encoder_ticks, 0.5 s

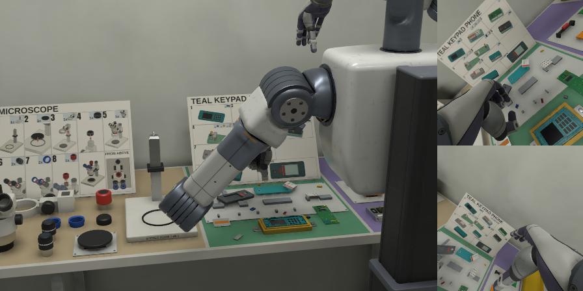R joints 115 15 -84 92 -101 93 -104, 543 29 1251, 0 0 -100, 100 0 0, 96, tips 15 -12 123, 21 106 124, 4 106 125, -13 107 122, -28 104 102. L joints 16 38 -30 130 25 -90 38, 443 174 896, -8 -1 -100, -99 14 8, 11, tips 18 -29 107, 18 -65 107, 6 -43 74, -10 -40 66, -21 -39 60. Torso joints 731. Base. Camera -1024 553 1530, 93 -16 -33, -17 -99 -1
3362,2214,1091,3090,898,3109,866,96,15,-12,123,21,106,124,4,106,125,-13,107,122,-28,104,102,2227,2475,1701,3522,2333,1019,2483,11,18,-29,107,18,-65,107,6,-43,74,-10,-40,66,-21,-39,60,731,0,0,2048

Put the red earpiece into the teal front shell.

3363,2213,1092,3089,899,3109,865,96,15,-12,123,21,106,124,4,106,125,-13,107,122,-28,104,102,2289,2433,1582,3534,2268,1030,2503,11,18,-28,106,18,-66,107,7,-43,74,-10,-40,66,-21,-39,60,730,0,0,2048
